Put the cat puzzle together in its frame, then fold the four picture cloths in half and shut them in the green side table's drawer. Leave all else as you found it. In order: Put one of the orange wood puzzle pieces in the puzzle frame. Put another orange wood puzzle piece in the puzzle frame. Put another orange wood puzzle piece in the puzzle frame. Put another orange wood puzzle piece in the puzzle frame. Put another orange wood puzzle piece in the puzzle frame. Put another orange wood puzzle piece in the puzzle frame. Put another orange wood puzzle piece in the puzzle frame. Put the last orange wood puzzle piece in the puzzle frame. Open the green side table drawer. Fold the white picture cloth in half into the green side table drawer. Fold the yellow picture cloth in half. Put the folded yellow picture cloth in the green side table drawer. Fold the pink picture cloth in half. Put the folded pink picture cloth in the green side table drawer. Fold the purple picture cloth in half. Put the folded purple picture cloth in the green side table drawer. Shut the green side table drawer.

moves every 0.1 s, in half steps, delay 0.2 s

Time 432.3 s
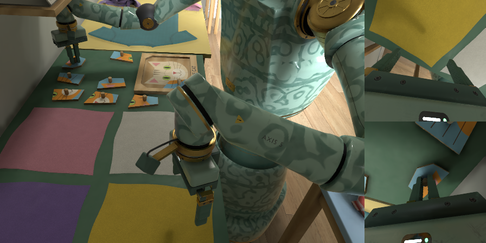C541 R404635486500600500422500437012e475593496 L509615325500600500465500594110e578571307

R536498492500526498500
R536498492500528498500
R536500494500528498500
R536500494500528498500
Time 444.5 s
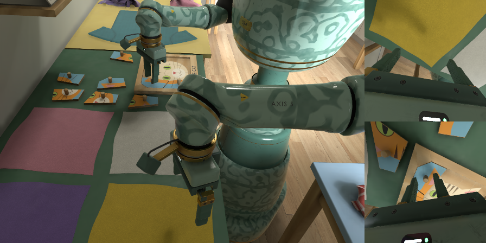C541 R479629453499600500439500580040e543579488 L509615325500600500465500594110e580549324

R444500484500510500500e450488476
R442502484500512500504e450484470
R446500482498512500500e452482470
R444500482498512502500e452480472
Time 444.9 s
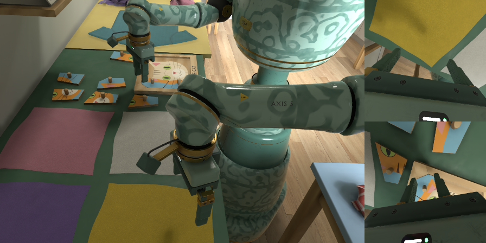C541 R469629450500600501446500584044e533576483 L509616325500600500465500594110e580549325

R442504484500510502500
R444506484500508502500
R446508484
R446508486498504500504
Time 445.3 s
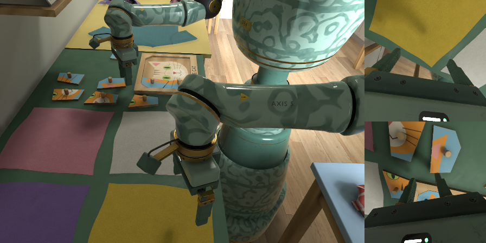C541 R454630445500600500453500588044e521571476 L509615325500600500465500594110e580549324

R454506490500506500500
R470504492500504502500
R486502494498500502497
R496500498500500502500
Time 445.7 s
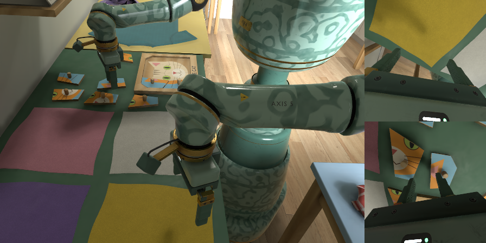C541 R446632443500600500455500589048e511564472 L509615325500600500465500594110e580549324

hold
hold
hold
hold
hold
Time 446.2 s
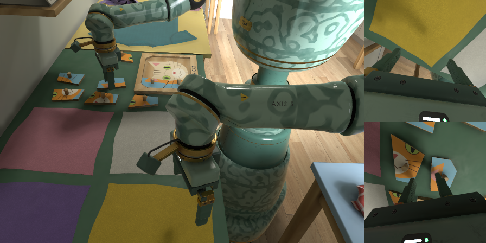C541 R446632443499600500455499589045e511563471 L509615325500600500465500594110e580549324

R500498502e500508506 L500496500
Re500514508
Re502520504 Le502510494
R500498500e502524502 Le502512492
Re502530504 Le502514490
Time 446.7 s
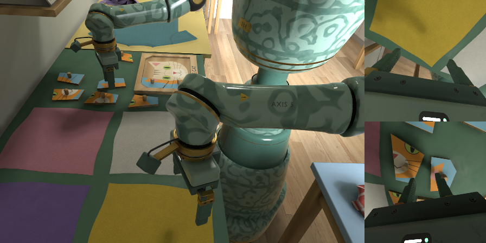C541 R445632443499600500455499589045e511566472 L509615325500600500465500594110e581550324

Re502534506 Le502516488
Re500538506 Le502518486
Re498542506 Le500518484
R500498500e496544508 Le500520484
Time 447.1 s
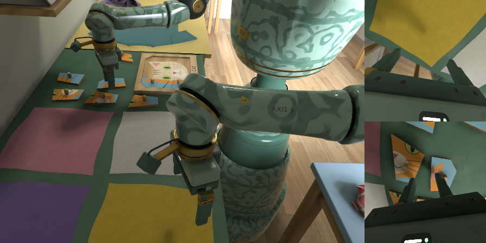C541 R446632443499600500455499589045e511574473 L509615325499600500465500594110e581554321

R500498500e492544510 Le500522484
Re490544510 Le498520484
Re488544510 L500498502e498520484
Re486544512 Le498520484
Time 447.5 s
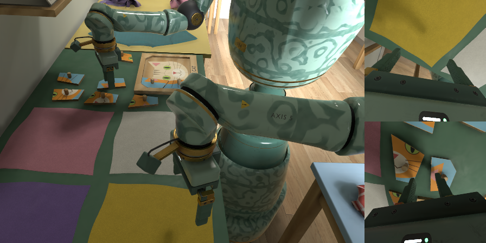C541 R446632443499600500455499589045e510584475 L509615325499600500465500594110e581558318

R498498500e482542514 Le498520484
Re478542516 Le496520484
Re476540520 Le496520484
Re472540524 Le496518484
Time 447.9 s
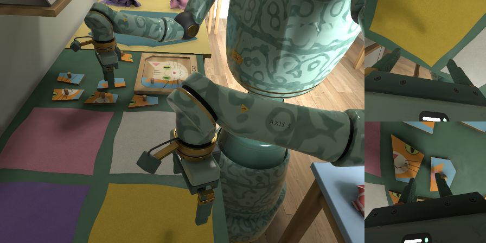C541 R445632443499600500455499589045e507593478 L509615325499600500465500594110e581563314

Re468536526 L500500500e496518484
Re464534530 Le494520486
Re464528532 Le494518486
Re466520528 Le496514488
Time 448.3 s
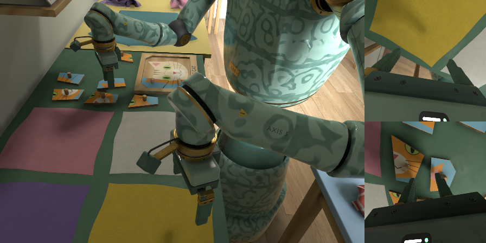C541 R446632443499600500455499589045e500602484 L509615325499600500465500594110e580567310

Re468512528 L500500500e496512492
R500500500e470506530 Le496510494
Re474504526 Le498508494
Re482504518
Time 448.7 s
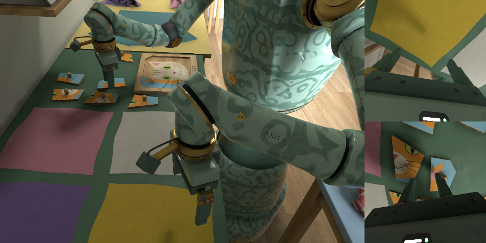C541 R446632443499600501455499589045e492605490 L509615325500600500465500594110e579570308

L502502500
L502502500
hold
hold
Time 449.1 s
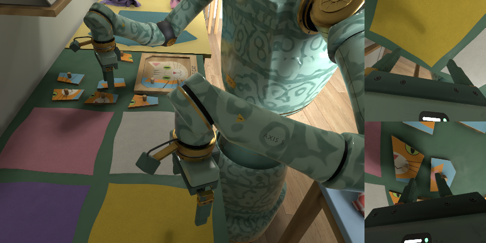C541 R445632443500600500455499589045e490605493 L509615325500600500465500594110e579570308

R488502500
R476502498
R464504496498502500500e492492474
R454504494
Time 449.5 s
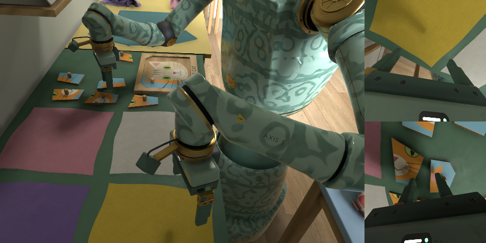C541 R442632443500600500455500589045e489605490 L509615325500600500465500594110e579570308

R450504492
R450502492
R450504490
R450506486
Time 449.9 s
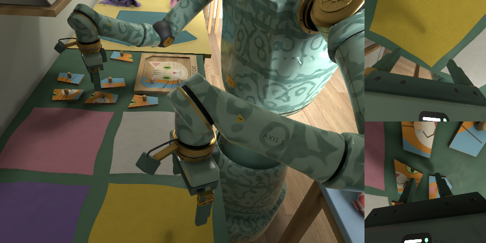C541 R432633441501600500456501590045e487601482 L509615325500600500465500594110e578570308

R452508482
R452508482500500502503
R452508482
R454508480500500502494
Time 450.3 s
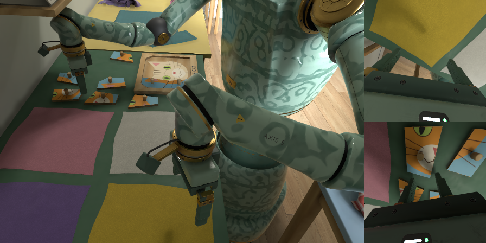C541 R421635437501600500456501590048e483594471 L509615325500600500465500594110e578570308

R464508482
R474506486
hold
R496500498
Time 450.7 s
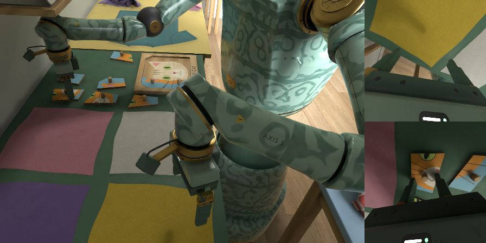C541 R412637434501600500456500590042e478582464 L509615325500600500465500594110e578570308

hold
hold
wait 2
R498500502500500500492
R496500502
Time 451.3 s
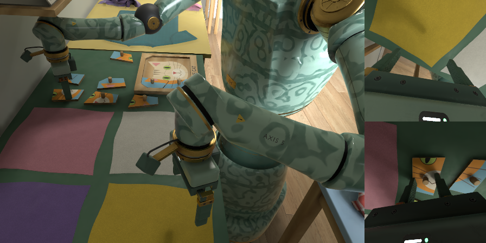C541 R412637433500600500456500590042e478582464 L509615325500600500465500594110e579570308

R496500502500500500492
hold
R500500500500500500492
hold
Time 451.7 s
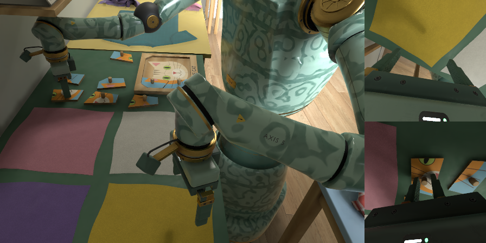C541 R411637434500600500456500590026e477581464 L509615325500600500465500594110e579570308

R500500500500498500492
hold
R502500500498500500495
hold
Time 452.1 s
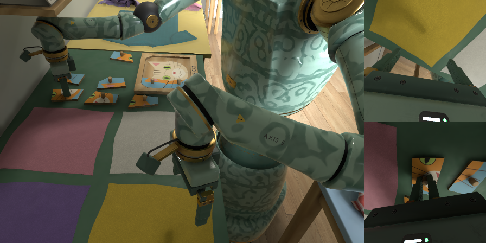C541 R411637434500600500455500589012e477580464 L509615325500600500465500594110e578570308

R502500500500500500495
hold
hold
hold
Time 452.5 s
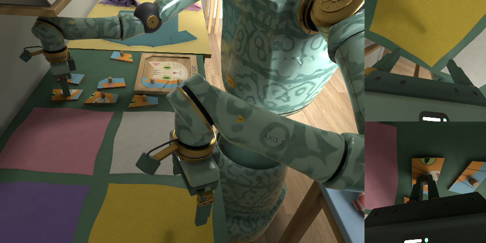C541 R411637434500600500455500590012e477581464 L509615325500600500465500594110e578570308

hold
R504490502
R508482504
R518482510e510532522
R530488518500498500500
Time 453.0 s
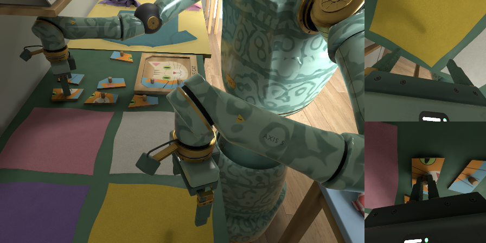C541 R412635434500600499455500589012e478583465 L509615325500600500465500594110e578570308

R538494524500496500500
R540498526502494498500
R542500526502494498500
R542500524500494498500
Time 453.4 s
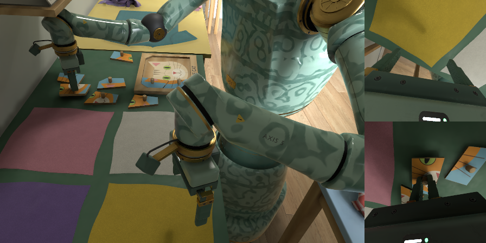C541 R420634438499600500453500588012e482593472 L509615325500600500465500594110e578570308

R544500518500494498500
R546498512500494498500
R548498506500496500500e514520540
R548498504e512516538
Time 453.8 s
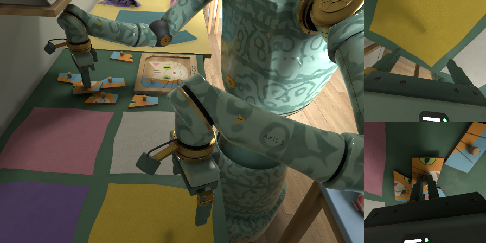C541 R431634442499600500448500586012e487601481 L509615325500600500465500594110e578570308

R548498502e512516532
R548500502
R546496502
R544490502
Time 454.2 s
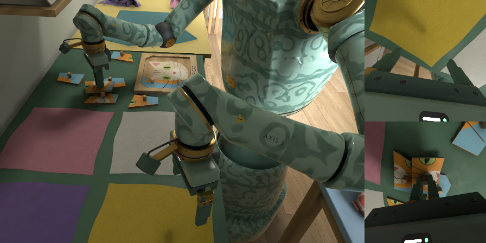C541 R440633442499600500448500585012e490605488 L509615325500600500465500594110e578570308

R542482502
R538476504
R528478506
R520482506
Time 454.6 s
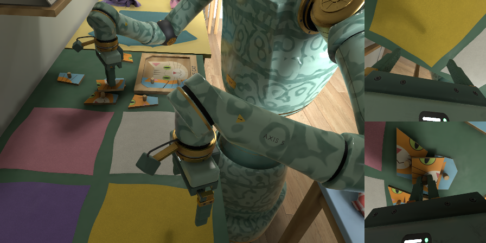C541 R450629443499600500448500585012e488604497 L509615325500600500465500594110e578570308

R510488504
hold
R500498500
hold
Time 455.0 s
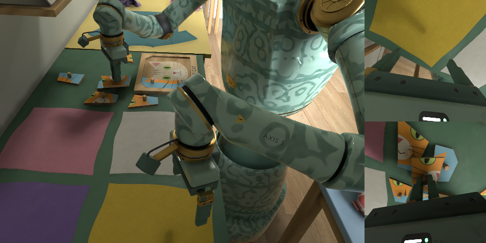C541 R452628444500600500448500585012e486602501 L509615325500600500465500594110e578570308

hold
R500500500
Re504496500 L500500502e500498502
Re510492498 Le502496506
R502500502e518492492 L502500500e504494508
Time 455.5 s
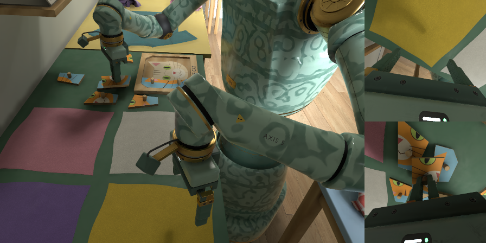C541 R452628444500600500448500585012e486601501 L509615325500600500465500594110e578570308

R502502502e524494490 Le504492508
Re526490488 Le504490510
Re528486486 Le504488510
Re532484484 Le504486512
